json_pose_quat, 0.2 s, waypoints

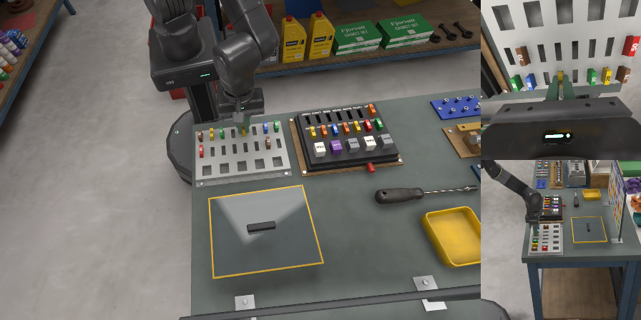R 494 133 34, 0 0 -100, -12 -99 0, 8. Base. Camera 926 81 588, -52 3 -86, 21 97 -9
{"arm": {"position": [0.494, 0.133, 0.034], "rotation": [0.001, 0.998, -0.061, 0.000], "gripper": 0.008}, "base": [0.000, 0.000, 0.000]}

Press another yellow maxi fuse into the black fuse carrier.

{"arm": {"position": [0.494, 0.133, 0.050], "gripper": 0.000}}
